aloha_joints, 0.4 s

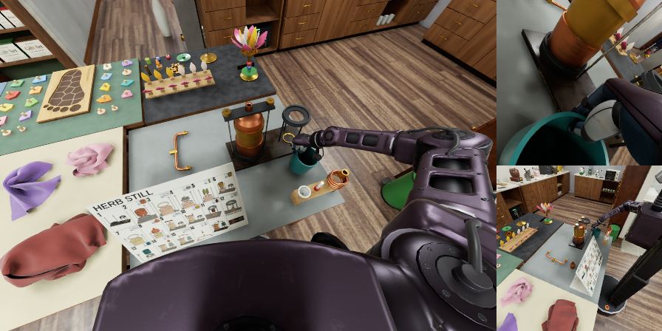R joints 70 55 -112 81 114 -17 -42, 501 -245 99, 0 0 -100, 70 71 0, 0, tips 13 32 104, 20 41 105, 6 43 104, -9 35 48, -18 34 43. Torso joints 773. Base. Camera 116 -8 715, 47 -3 -88, -7 -100 0
[1.220, 0.956, -1.950, 1.408, 1.989, -0.295, -0.731, 0.00, 0.013, 0.032, 0.104, 0.020, 0.041, 0.105, 0.006, 0.043, 0.104, -0.009, 0.035, 0.048, -0.018, 0.034, 0.043, 0.773, 0.000, 0.000, 0.000]

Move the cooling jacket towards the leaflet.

[1.274, 0.966, -1.993, 1.437, 1.980, -0.299, -0.695, 0.00, 0.019, 0.066, 0.083, 0.014, 0.023, 0.095, 0.003, 0.029, 0.096, -0.009, 0.036, 0.047, -0.018, 0.035, 0.042, 0.773, 0.000, 0.000, 0.000]
